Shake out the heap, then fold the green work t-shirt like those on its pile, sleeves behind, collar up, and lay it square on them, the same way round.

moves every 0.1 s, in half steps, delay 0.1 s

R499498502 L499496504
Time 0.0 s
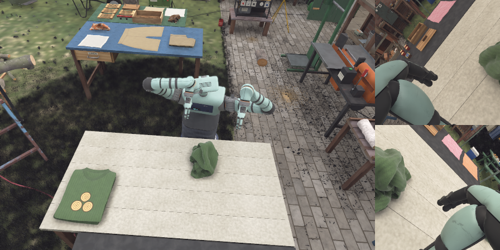C547 R511778533500600501481501402081t513490603i518589604m503590605e443748572 L589764501500600500519500598080t513510603i518411604m503410605e647767543

R504512495t500503501i500498501m500499500
R512532481t500508502i500495501m500497500
R515546471t500502500i500499500m500499500
R514542475t500511502i500493502m500494500
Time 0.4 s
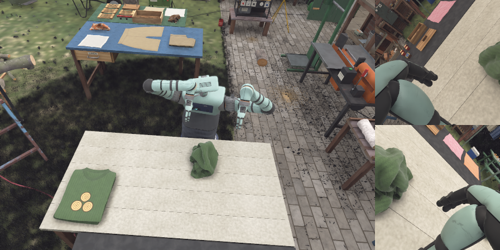C547 R513783530500600501480501402080t513494605i518585605m503588605e444750569 L589764501500600500519500598080t513510603i518411604m503410605e647767543

R507522488t500497499i500501500m500499500e504508489
hold
hold
hold
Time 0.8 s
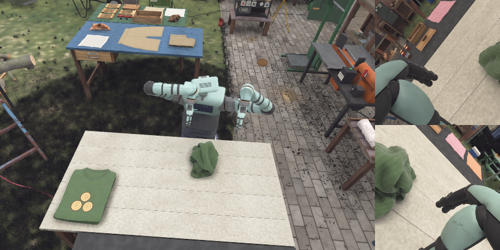C547 R514788528500600501480501402079t513494604i518585605m503586605e446752566 L589764501500600500519500598080t513510603i518411604m503410605e647768543

Rt500499500
hold
hold
R499494504
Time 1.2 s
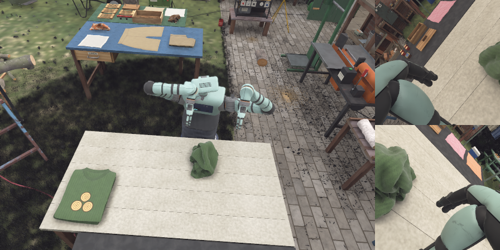C547 R514788527500600501480501402081t513492604i518586605m503587605e446752566 L589764501500600500519500598080t513510603i518411604m503410605e647768543

hold
hold
hold
R503508480t500502500i500498500m500498500
R508520456t500507502i500497501
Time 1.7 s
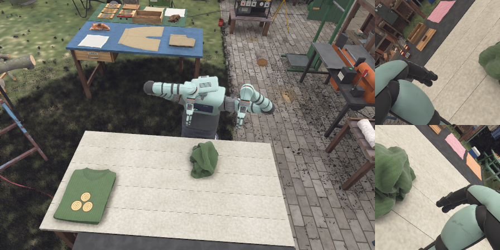C547 R514787528500600501480501402081t513492604i518586605m503587605e446751566 L589764501500600500519500598080t513510603i518411604m503410605e647768543

R512526447498498499500t500503500i500499500
R512524447t500505501i500497500m500498500
R510522450t500518502i500488502m500494501
R509526452t500502500i500500499m500496500 L499496504
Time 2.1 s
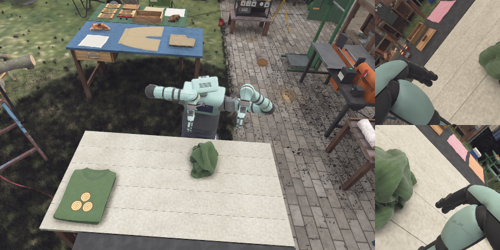C547 R516793516500600501481501402074t513497605i518582606m503585605e449755560 L589764501500600500519500598080t513510603i518411604m503410605e647768543

R511536470i500505498m500497500
R513544488t500493498i500509497
R515548495i500506498
R514548497t500499499i500504498m500499500
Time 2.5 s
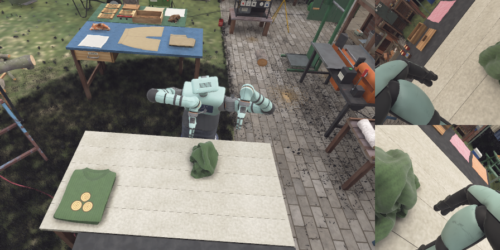C547 R519801509500600500481500402066t513500605i517578607m503580605e452759555 L589764501500600500519500598080t513510603i518411604m503410605e647768543

R514548497i500504498
R512548496t500506501m500498500
R513548494t500501500i500507498m500499500
R515548495i500504498
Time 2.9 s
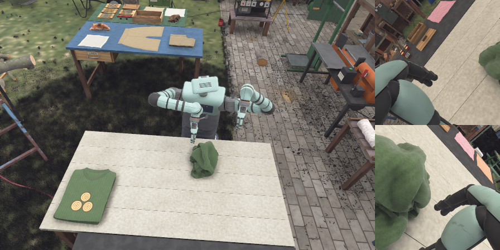C547 R523812507500600500481500402066t513500605i517579607m504579605e455764550 L589764501500600500519500598080t513510603i518411604m503410605e647768543

R514550497
R512544496
R507526498t500499500
Ri501503498
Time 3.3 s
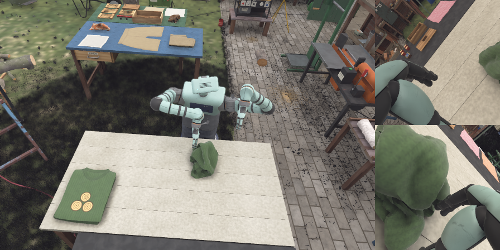C547 R526824506500600500481500402066t513501604i517580607m504579605e458769546 L589764501500600500519500598080t513510603i518411604m503410605e647768543

Rt500502500i501507498
Rt500510501i500502500m500497500
Rt500499500i500503498m500500499
R499500504t500498500i500501499m500501500
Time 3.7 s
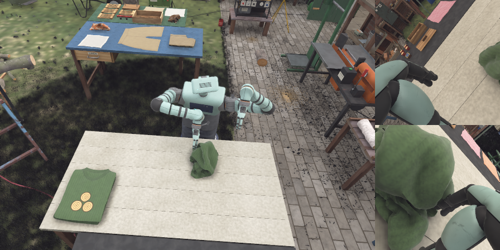C547 R526825506500600500481500402066t513501605i518581607m504579605e458770545 L589764501500600500519500598080t513510603i518411604m503410605e647768543

R500514506i500500499m500501500
R502528511i500497499e502526490
R501534513t500506500i500497501m500497500
R501534513t500499500i500499500m499500500
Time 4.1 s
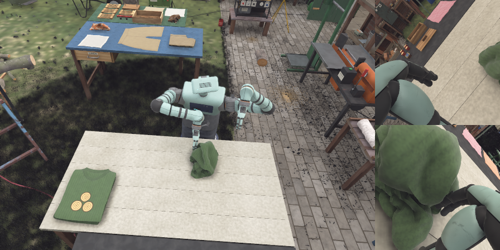C547 R527828507500600500481500402066t513501605i518581606m504579605e458772544 L589764501500600500519500598080t513510603i518411604m503410605e647767543

R501520509i500499500m500501500
hold
hold
hold
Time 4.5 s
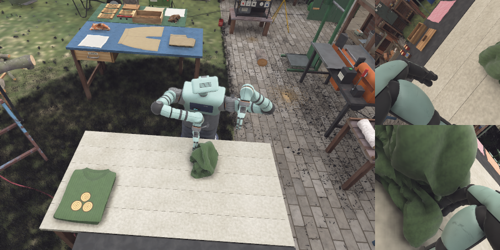C547 R527834508500600500481500402066t512500605i517578606m503579605e459775543 L589764501500600500519500598080t513510603i518411604m503410605e647767543

hold
R499500502
R499504502
R499508504
R499508504
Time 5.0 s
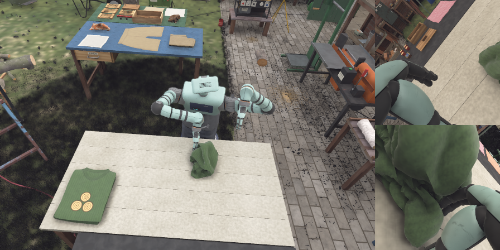C547 R527834508500600500481500402066t512500605i517578606m503579605e459775543 L589764501500600500519500598080t513510603i518411604m503410605e647767543

R497508501
R497508501
R499508502
R499508502
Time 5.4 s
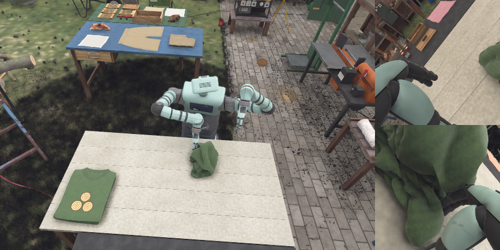C547 R527837508500600500481500402066t512500605i517578605m503579605e459776542 L589764501500600500519500598080t513510603i518411604m503410605e647767543

R499508502
R499510504
R499510504
R499508502i501500500
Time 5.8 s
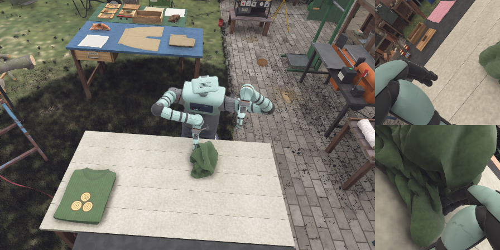C547 R527840508500600500481500402066t512500605i517578605m503579605e459778542 L589764501500600500519500598080t513510603i518411604m503410605e647767543

R497508501
R497510501m500499500
R499512502
R499496502500500500500
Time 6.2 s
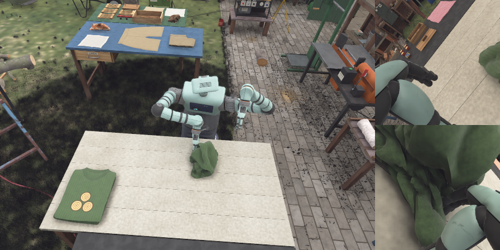C547 R527841508500600499481499402066t512500605i518579605m504579605e459779541 L589764501500600500519500598080t513510603i518411604m503410605e647767543

hold
hold
hold
R499498504
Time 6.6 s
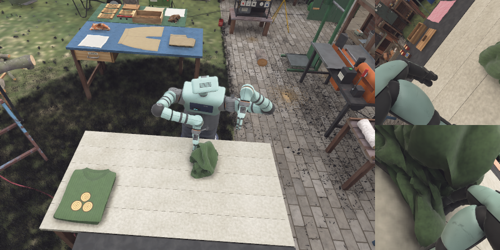C547 R527841508500600499481499402066t512500605i518579605m504579605e459779541 L589764501500600500519500598080t513510603i518411604m503410605e647768543

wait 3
Ri499500500
R499498504503500499500t500501500i500497500m500497500
Rt500503500m500498500
Rt501515501i500489501m500494500
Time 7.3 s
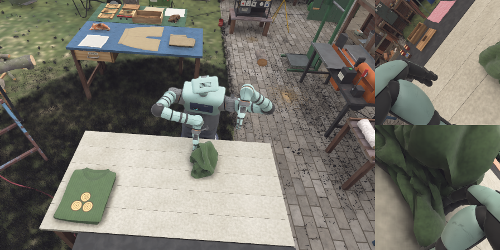C547 R527841508500600499481499402066t512500605i518579605m504579605e459779541 L589764501500600500519500598080t513510603i518411604m503410605e647767543

Rt500501500i500499500m500499500
R499500502t500509500i500492500m500496500
Rt500496499i500499500m500499500
Rt500503499i500496500m500497500
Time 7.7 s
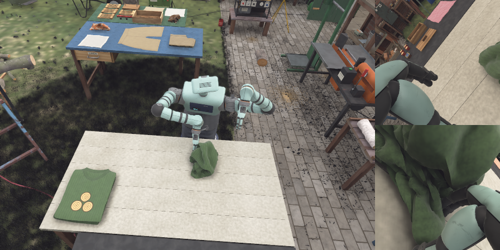C547 R527841508500600499481500402053t513508605i518574605m504574605e459779541 L589764501500600500519500598080t513510603i518411604m503410605e647767543

Rt501515498i500488499m500492499
Rt502527495i499480498m500488498
Rt502526494i499480497m500488498
R499500504t501516496m500491499
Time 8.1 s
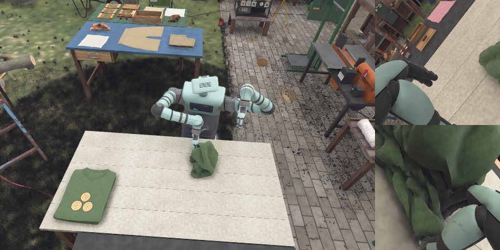C547 R527841508500600499481500402027t514524603i517562605m504565604e459779541 L589764501500600500519500598080t513510603i518411604m503410605e647767543

Rt500502499i500495499m500497500
Rt499489503i501504501m500504502
Rt499482503i501509501m500508502
Rt499482503i501510502
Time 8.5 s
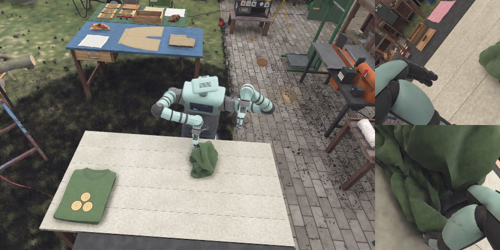C547 R527841508500600500481500402022t514525603i517559604m504562604e459779541 L589764501500600500519500598080t513510603i518411604m503410605e647767543

R497500501t499486501i500510501m500506501
Rt499494501i500507501
Rt500499500i500506500m500503500
Rt500504500i500500501m500498500
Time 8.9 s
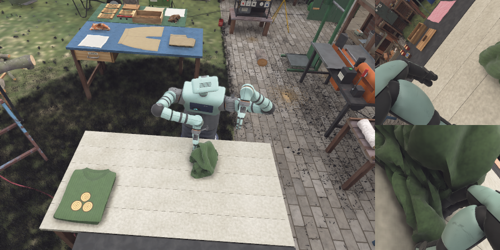C547 R527841508500600500481500402046t512510605i518568605m504569605e459779541 L589764501500600500519500598080t513510603i518411604m503410605e647767543

Rt500508499i500497500m500498500
Rt500503500i500498500
Rt500506499i500496499m500498499
Rt501510498i500492499m500496499
R499500504t501512498i500491499m500495499
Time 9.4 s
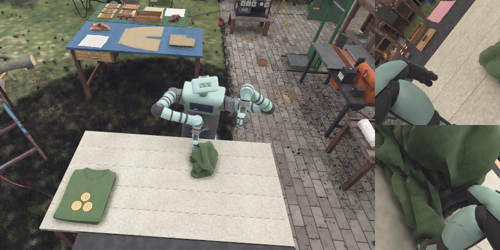C547 R527841508500600499481500402039t513515604i518566605m504567605e459779541 L589764501500600500519500598080t513510603i518411604m503410605e647767543

Rt501512498i500491499m500495500
Rt501516496i500487497m500493499
Rt501515495i500486497m500493499
Rt501514496i500487497m500493499
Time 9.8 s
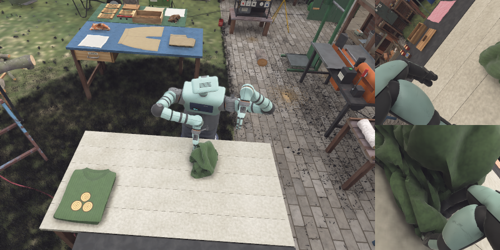C547 R527841508500600499481500402019t514528602i518559604m504561604e459779541 L589764501500600500519500598080t513510603i518411604m503410605e647767543

R499500504t501507498i500491498
Rt500502500i499495499m500498500
Rt500501500
Rt500500501i499496500m500499501
R497502501t501504499i500494499m500498500
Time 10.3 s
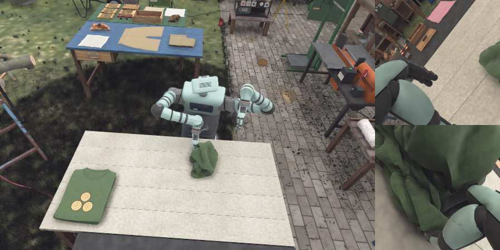C547 R527841508500600500481500402013t513530602i517555604m504556604e459779541 L589764501500600500519500598080t513510603i518411604m503410605e647767543

Rt502514495i500488497m500494499
R499500504t503525488i499481493m500490497
Rt504531482i499476489m500488495
Rt505531482i499476489
Rt505530482i500475489m500489496
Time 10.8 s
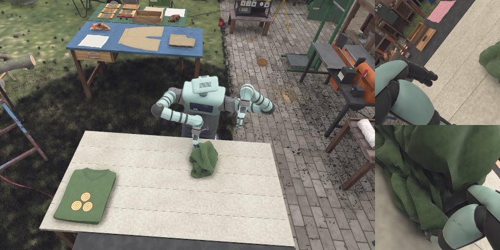C547 R527841508501600500481500402007t513533602i516553604m504552604e459779541 L589764501500600500519500598080t513510603i518411604m503410605e647767543

Rt505530482
Rt504531481i498474488m501488495
Ri498474487m501487494
Rt505532480i498473487
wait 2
R499500502t504533480
Rm500487494
hold
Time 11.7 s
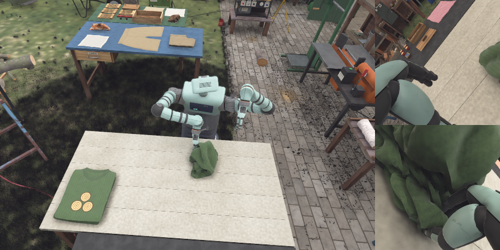C547 R527841508501600500481500402006t514533602i518552605m504552604e459779541 L589764501500600500519500598080t513510603i518411604m503410605e647767543

hold
R497472492502496501500i498472486
R494446483502494501500
R491436479500494500500m500486494
R490434481499492502500
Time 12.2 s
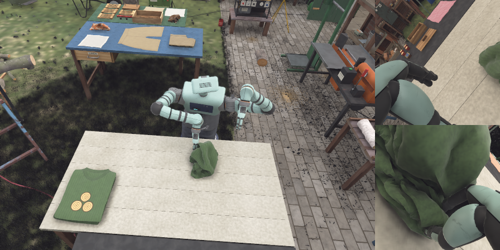C547 R526834505500600501484501401005t514534602i518552606m504551605e458776543 L589764501500600500519500598080t513510603i518411604m503410605e647767543

R493432480499492502500t505533479
R493430478498494499500
R490426477494494500500i498472485
R488418474487492500500
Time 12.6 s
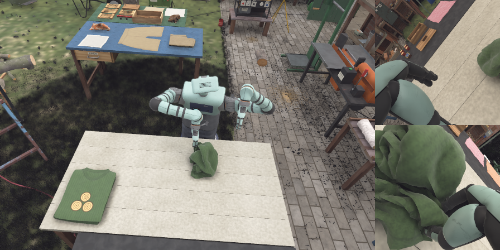C547 R525819500500600500489500401005t514534602i518552606m504551605e456770546 L589764501500600500519500598080t513510603i518411604m503410605e647767543

R488416474485492501500
R486416474483492500500m500486493
R486414474483492500500
R486414474485494501500e496486511
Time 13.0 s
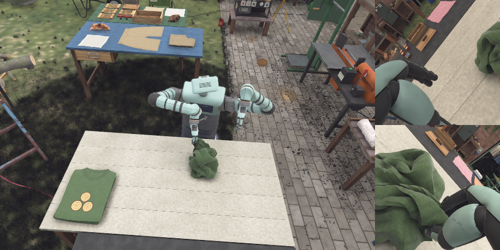C547 R522801493500599489496489401005t515534602i518552606m503551605e454763551 L589764501500600500519500598080t513510603i518411604m503410605e647767543

R488416474485494501500i498471485
R488416474483492500500
R486416474483492500500
R486416475483494500500
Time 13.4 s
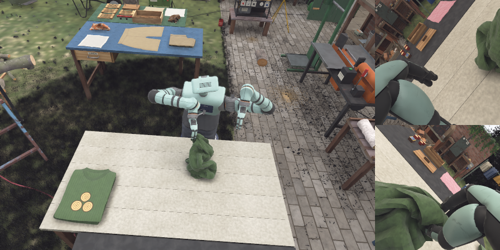C547 R520783487500597477502477403004t514535602i517552606m502551605e454759554 L589764501500600500519500598080t513510603i518411604m503410605e647767543

R486416475483494500500
R488414476483492500500
R492418482481494499500
R494418487479496499500
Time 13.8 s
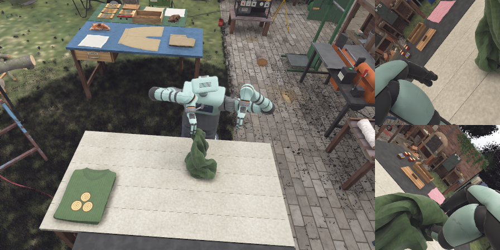C547 R517765480502594466507466406004t514535602i517553606m502551605e455755556 L589764501500600500519500598080t513510603i518411604m503410605e647767543

R495418490480498497500
R497420492480498497500
R497420492477498498500
R497420492477498498500
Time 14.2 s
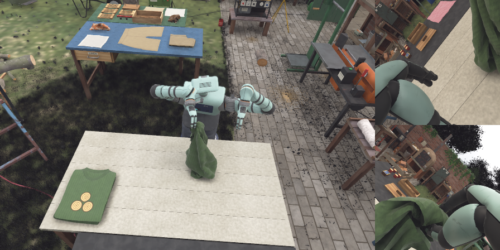C547 R517747477504588453508453412004t515536602i517553606m502551605e458752558 L589764501500600500519500598080t513510603i518411604m503410605e647767543

R495420492480498497500
R495418492480498497500i499470484
R497420492477496498500m503485492
R497420492477496498500
